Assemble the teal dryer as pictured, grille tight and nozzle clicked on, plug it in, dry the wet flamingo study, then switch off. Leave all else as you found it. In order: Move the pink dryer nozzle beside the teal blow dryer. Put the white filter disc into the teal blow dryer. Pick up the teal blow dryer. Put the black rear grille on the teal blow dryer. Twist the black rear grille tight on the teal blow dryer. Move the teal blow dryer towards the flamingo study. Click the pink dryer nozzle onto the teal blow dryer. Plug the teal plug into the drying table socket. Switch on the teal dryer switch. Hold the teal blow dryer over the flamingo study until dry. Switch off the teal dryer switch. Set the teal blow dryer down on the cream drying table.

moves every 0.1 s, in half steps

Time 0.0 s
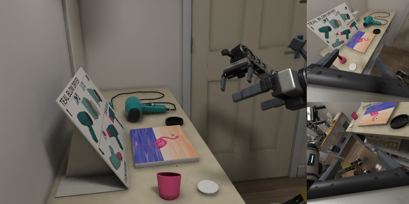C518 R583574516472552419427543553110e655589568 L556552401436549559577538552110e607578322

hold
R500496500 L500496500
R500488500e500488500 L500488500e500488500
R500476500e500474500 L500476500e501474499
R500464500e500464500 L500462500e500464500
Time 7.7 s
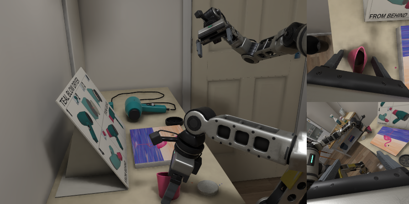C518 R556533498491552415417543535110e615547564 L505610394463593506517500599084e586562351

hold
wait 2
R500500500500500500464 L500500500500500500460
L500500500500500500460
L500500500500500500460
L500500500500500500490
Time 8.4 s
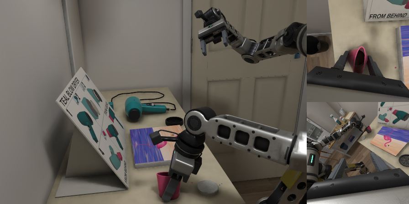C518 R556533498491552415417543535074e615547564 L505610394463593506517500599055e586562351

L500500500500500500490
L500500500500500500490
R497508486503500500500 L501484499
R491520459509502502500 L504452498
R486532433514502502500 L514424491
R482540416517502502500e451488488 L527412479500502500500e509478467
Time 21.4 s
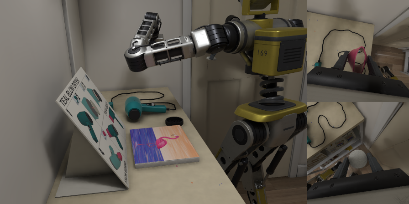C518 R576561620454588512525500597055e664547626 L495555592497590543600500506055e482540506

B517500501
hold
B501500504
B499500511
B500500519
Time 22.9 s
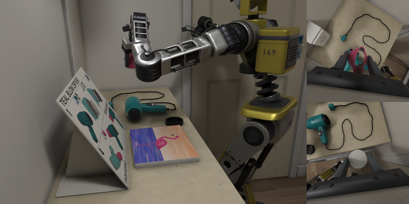C518 R537561602453588492484500599055e615547643 L474555543480590539589500545055e496540460

B499500581
B500500583
B500500584
B500500584
B499500584
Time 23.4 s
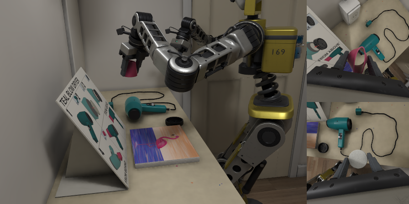C518 R517561576458588478455500589055e578547639 L474555501469590531571500571055e521540428

B499500583
B500500580
B500500577
B500500573
B499500569
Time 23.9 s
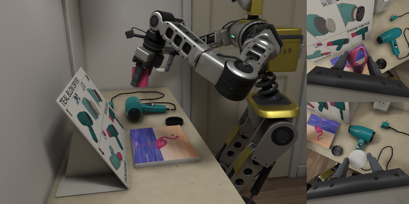C518 R506561547466588467431500572055e546547626 L487555463462590520547500588055e553540407

B500500564
L499500501 B500500558
B500500551
B500500545
B500500538
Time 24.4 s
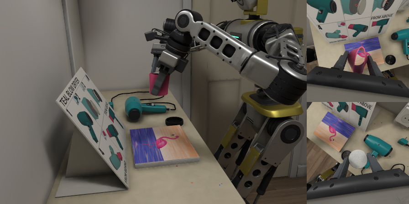C518 R503561526473588460417500556055e526547611 L502555439458590512527500596055e578540398

R500500503 B500500530
L499500501 B499500522
B500500514
L499500501500502500500
R499500501
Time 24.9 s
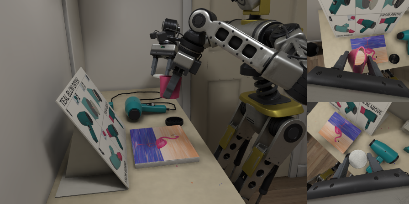C518 R503561518476588459413500550055e520547605 L508555432457590509521500598055e587540396

hold
hold
hold
hold
R496494528500498500500 L494512527500508500500
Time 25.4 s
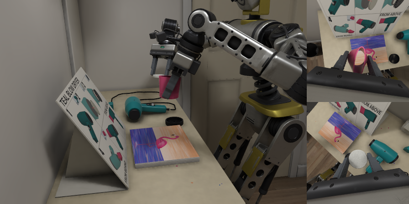C518 R503561519476588458413500550055e521547605 L508555433457590509522500598055e587540397

R490488558499494501500 L485524557499518499500
R487486583497492500500 L479534582497526497500
R484484594497492500500 L477538590499530499500
R483482598499492501500 L476540594500532497500
R483482598499492501500 L477540596500532497500
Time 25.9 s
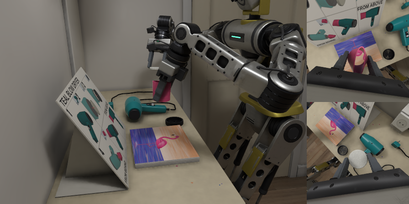C518 R499557542478587455410500544055e532543625 L502565455463591519546500589055e574546403

R483482598499492499500 L477540596499532499500
R483482598499492499500 L477540593499530499500
R483482598499490501500 L477540593499530499500
R483482598499490501500 L476540594499530499500
R483482598499492501500 L476540594499532499500
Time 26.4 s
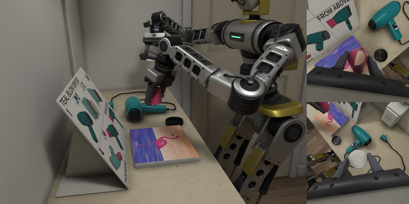C518 R495552569482586452407500536055e550535641 L496576481472592526569501572055e559552417

R483482596499492501500 L477540593499532499500
R487484583499492501500 L480546590499530499500
R490488564 L481552583500526497500
R494494536500498500500 L484562562501520499500
R498498511 L489572539500512500500
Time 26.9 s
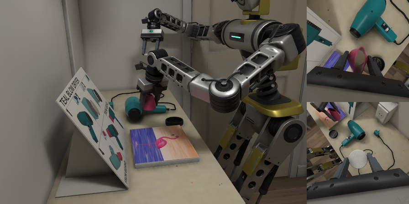C518 R492548586483585450405500532055e560528646 L491590501481593531585500553055e549557432

L494580519
L496580507
L497566503
L499548501
L500534500
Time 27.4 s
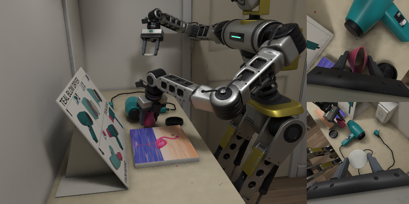C518 R492549585483585450405500532055e560528646 L490607503481593531585500553055e552563436

L500524500
L500514500
hold
hold
L501500499500500500540
L501500499500500500540
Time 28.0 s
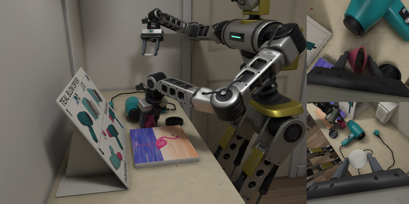C518 R492549585483585450405500532055e560528646 L490610503480593531585500553067e553565436

L500500500500500500535
hold
hold
hold
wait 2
L503484497
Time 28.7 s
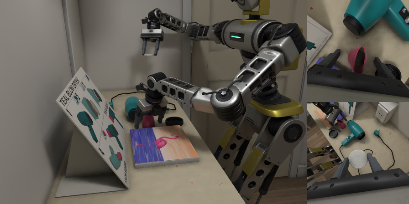C518 R492549585483585450405500532055e560528646 L490610503481593531585500553102e553565436

L504458493
L505434488
L508422488500502500500
L500426508497508503500e480474504
L485440540490516507500e463472537
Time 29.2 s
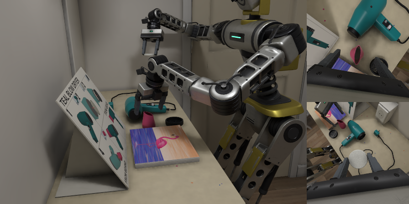C518 R492549585483585450405500532055e560528646 L491592503480593531587502549102e550559433

L473456570484522512500
L467466586481528515500
L466470588478532518500
L467468584478532518500
L472470572479528516500
